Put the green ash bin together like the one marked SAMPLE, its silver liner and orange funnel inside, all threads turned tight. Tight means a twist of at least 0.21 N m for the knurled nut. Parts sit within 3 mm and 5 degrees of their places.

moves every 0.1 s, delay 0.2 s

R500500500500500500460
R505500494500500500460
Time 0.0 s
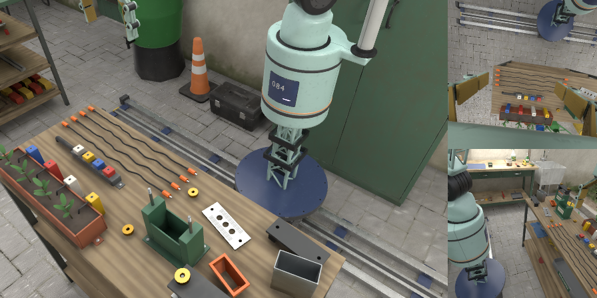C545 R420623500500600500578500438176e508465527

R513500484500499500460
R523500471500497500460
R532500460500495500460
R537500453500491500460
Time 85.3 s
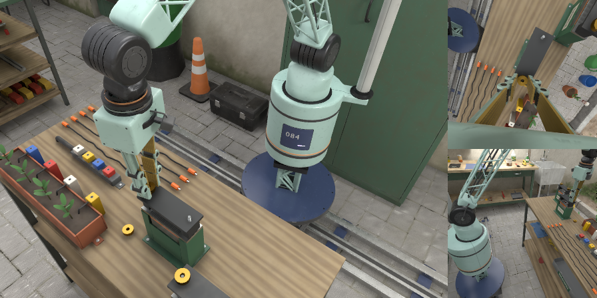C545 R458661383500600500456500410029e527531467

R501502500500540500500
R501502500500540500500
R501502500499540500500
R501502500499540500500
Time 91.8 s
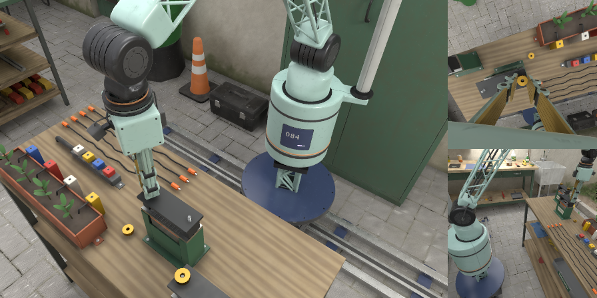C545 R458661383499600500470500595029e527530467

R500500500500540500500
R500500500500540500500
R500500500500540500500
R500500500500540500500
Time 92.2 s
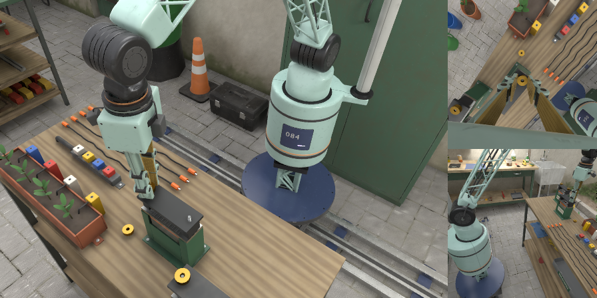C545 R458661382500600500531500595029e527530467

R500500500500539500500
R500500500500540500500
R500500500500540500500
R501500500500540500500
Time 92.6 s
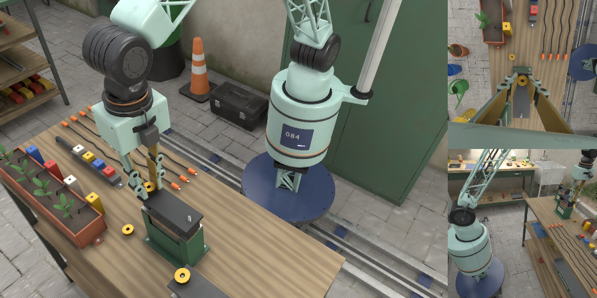C545 R458661382500600500576500565029e527531467

R501500500500540500500
R501500500500540500500
R500500501500540500500
R501500501500540500500
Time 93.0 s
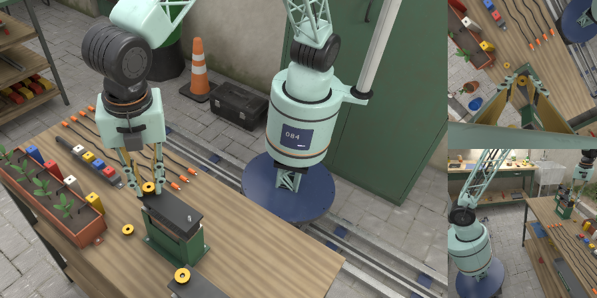C545 R458661382500600500600500509029e527531467

R501500500500540500500
R501500500500540500500
R501500500500539500500
R501500500500539500500
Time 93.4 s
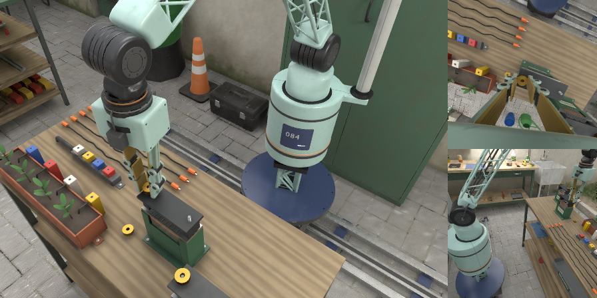C545 R458661382500600500586500449029e527531467

R501500500500540500500
R501500500500540500500
R501500500500540500500
R501500500500540499500
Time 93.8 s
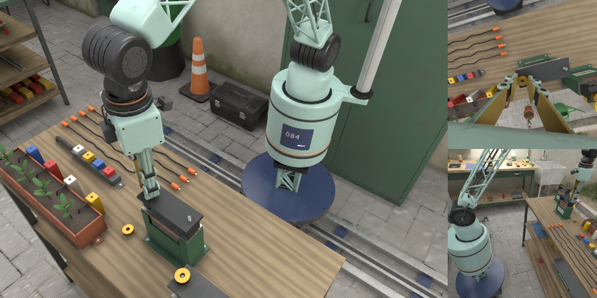C545 R458661382500600500534500406029e527530467

R501500500500540499500
R501500500500540500500
R501500500500540500500
R501500500500540500500
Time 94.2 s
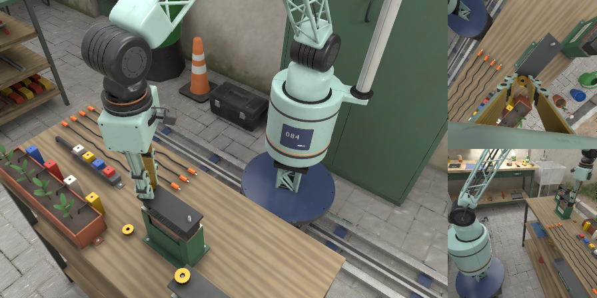C545 R458661383500600500480500402029e527531467

R501500500500540499500
R501500500500540500500
R501500500500540500500
R501500500500540500500
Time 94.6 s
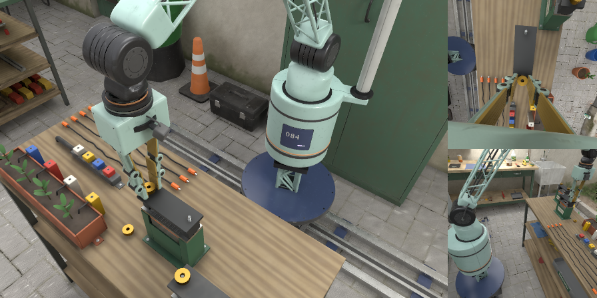C545 R458661383500600500427500432029e527531467

R501500500499540500500
R501500500499540500500
R501500500500540499500
R501500499500540499500
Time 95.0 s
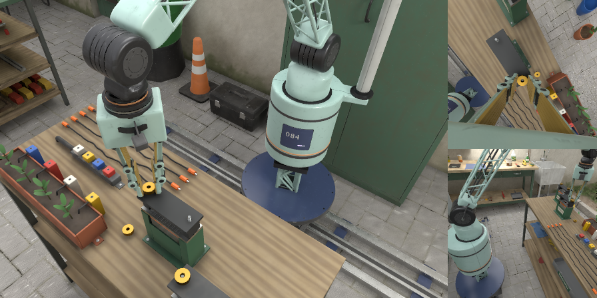C545 R458661383500600500400500495029e527530467

R501500499500530500500
R501500500500514500500
hold
hold
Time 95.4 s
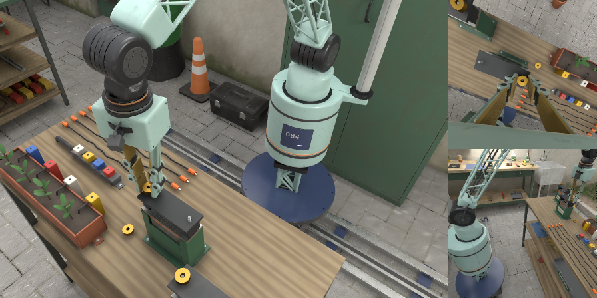C545 R458661383500600500409500542029e527530467

R500500500500499500510
R500500500500499500508
hold
hold
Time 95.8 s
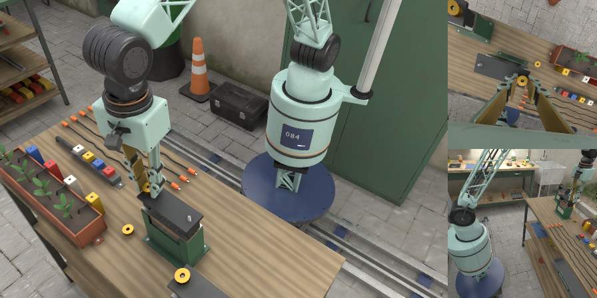C545 R458661383500600500410500545030e527530467

R500500500500497500500
R500500500500483500500
R500500500500468500500
R500500500500461500500
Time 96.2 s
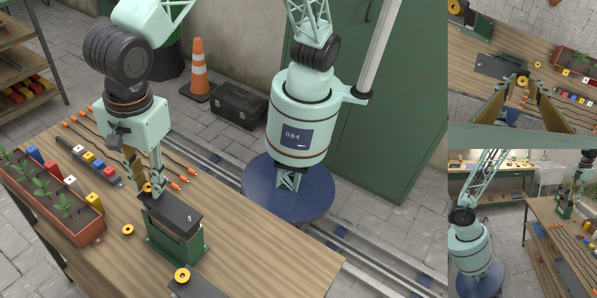C545 R458661383500600500410500543037e527530467

R500500500500460500500
R500500500500460500500
R500500500500460500500
R500500500500460500500
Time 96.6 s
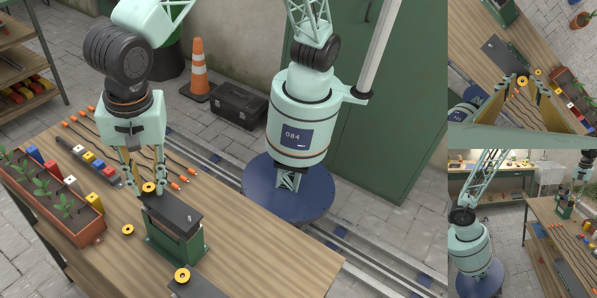C545 R458661383500600500402500481037e527530467

R500500500500460500500
R500500500500460500500
R500500500500460500500
R500500500501460500500
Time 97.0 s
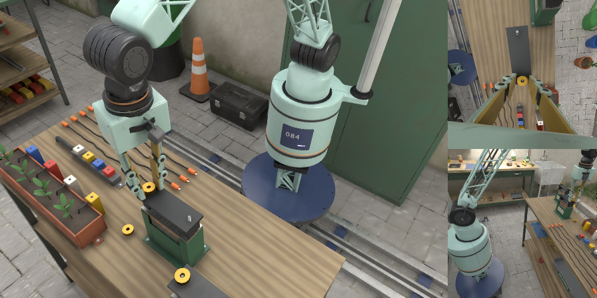C545 R458661382500600500426500433037e527530467

R500500500501460500500
R500500500500460500500
R500500500500461500500
R500500500500461500500
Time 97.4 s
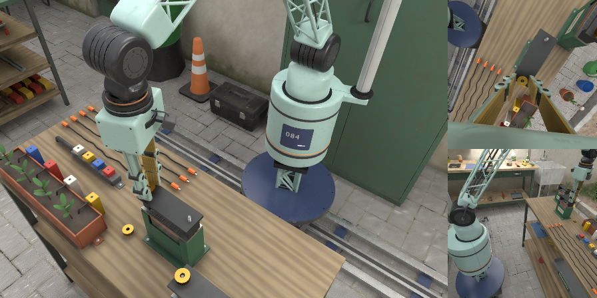C545 R458661382500600500486500401037e527530467

R500500499500460500500
R500500500500460500500
R500500500500460500500
R500500500500460500500
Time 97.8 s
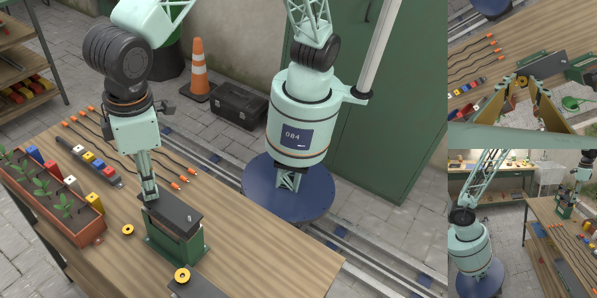C545 R458661382500600500539500408037e527530467

R500500500500460500500
R500500500500460500500
R500500500500460500500
R500500500500461500500
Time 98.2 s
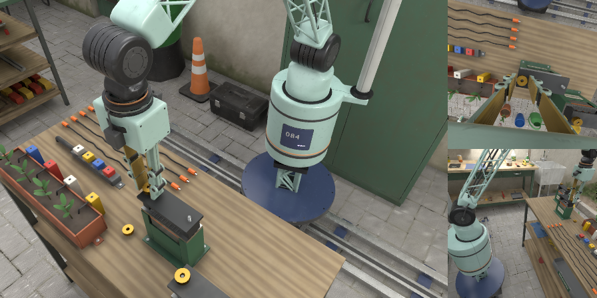C545 R458661382500600500589500455037e527531467

R500500500500461500500
R500500500500460500500
R500500500500460500500
R500500500500460500500
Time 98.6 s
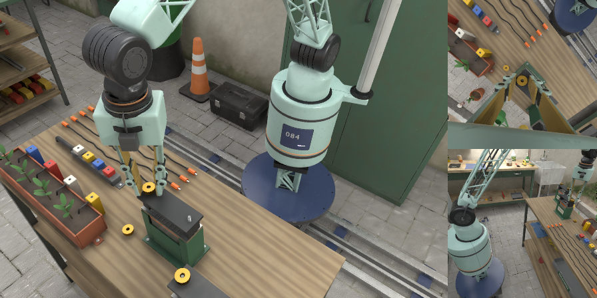C545 R458661382500600500599500515037e527531467

R500500500500460500500
R500500500500460500500
R500500500500460500500
R500500500500461500500
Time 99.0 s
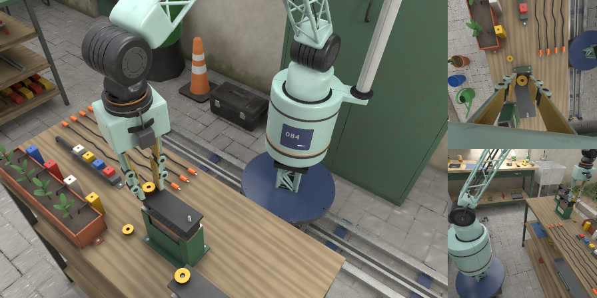C545 R458661382500600500577500564037e527531467

R500500500500461500500
R500500500500460500500
R500500500500460500500
R500500500499460500500
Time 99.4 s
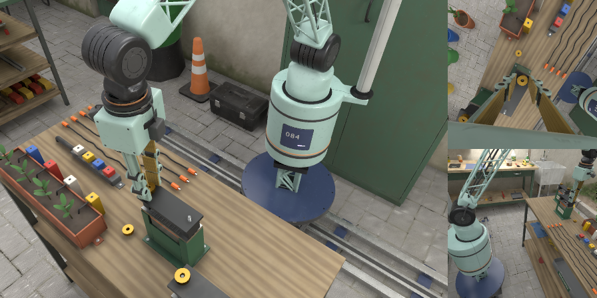C545 R458661382500600500526500597037e527531467

R500500500499460500500
R500499501500460500500
R500500500500465500479
R500501500500481500500
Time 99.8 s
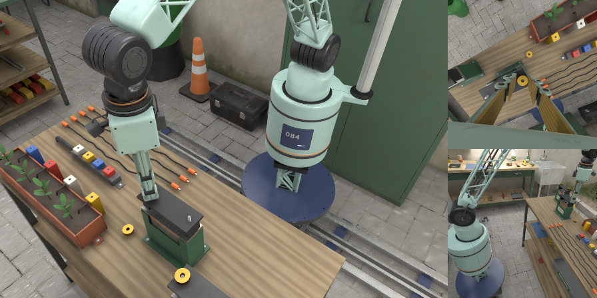C545 R458661382500600500465500593037e527530467

hold
hold
hold
hold
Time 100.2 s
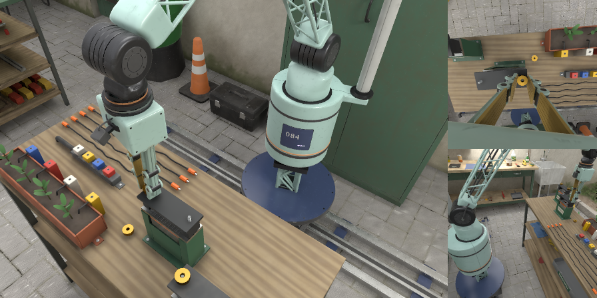C545 R458661383500600500436500577029e527530467

R500500499500505500500
R500500499500520500500
R500500499500534500500
R500500500500540500500
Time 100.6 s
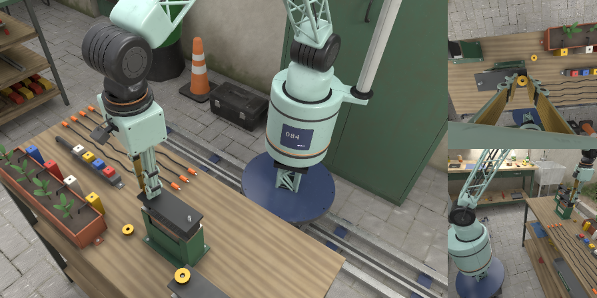C545 R458661383500600500442500582028e527531467

R500500500500541500500
R500500500500540500500
R500500500500540500500
R500500500500540500500
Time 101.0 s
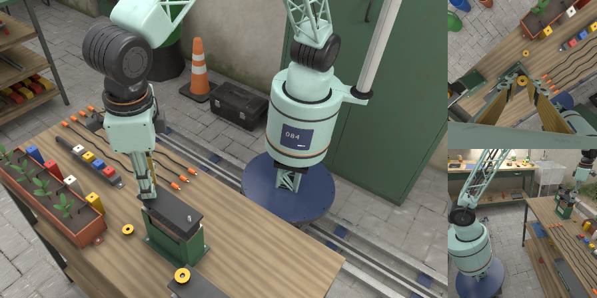C545 R458661383500600500499500600028e527530467

R500500500500540500500
R500500500500540500500
R500500500500540500500
R500500500500540500500
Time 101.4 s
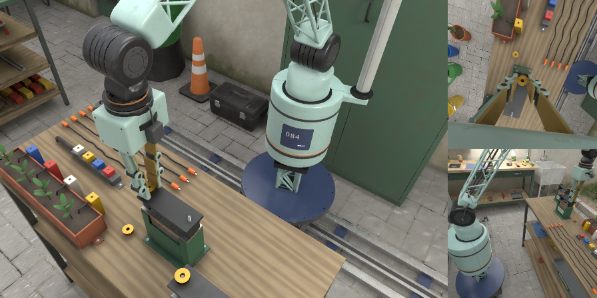C545 R458661382500600500564500577028e527530467

R500500500500540500500
R500500500500540500500
R500500501500540500500
R500500501500540500500
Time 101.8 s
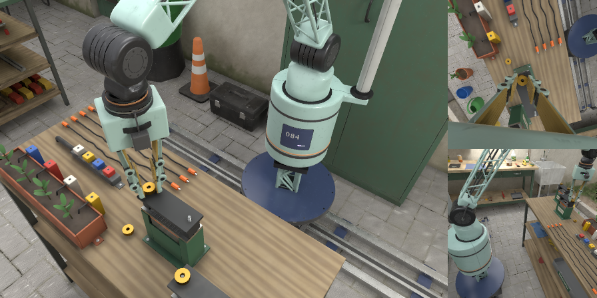C545 R458661382500600500594500533028e527530467

R501500501500540500500
R501500501500540500500
R501500501500540500500
R501500501500540499500
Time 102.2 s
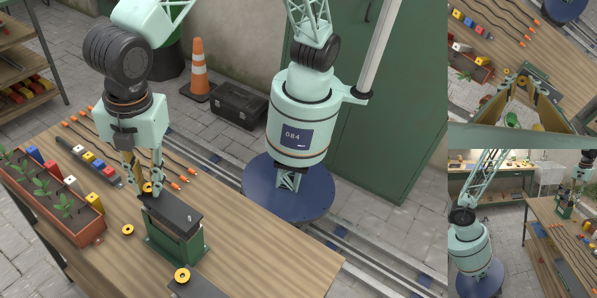C545 R458661382500600500596500472028e527530467

R501500501500539499500
R501500500500539499500
R501500500500540499500
R501500500500540499500
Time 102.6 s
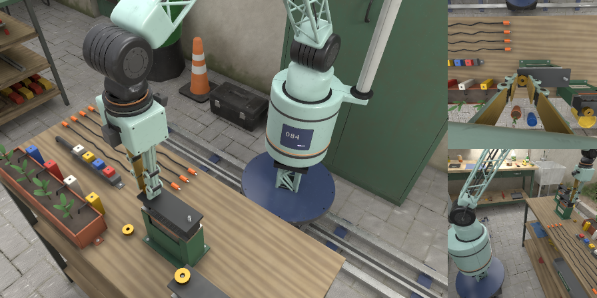C545 R458661382500600500562500422028e527530467

R501500500500540500500
R501500500500540500500
R501500500500540499500
R501500500500540499500
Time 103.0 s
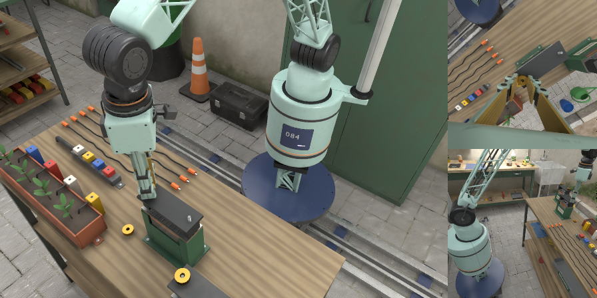C545 R458661382499600500505500400028e527531467

R501500500500540500500
R501500500500540500500
R501500500500540500500
R501500500499540500500
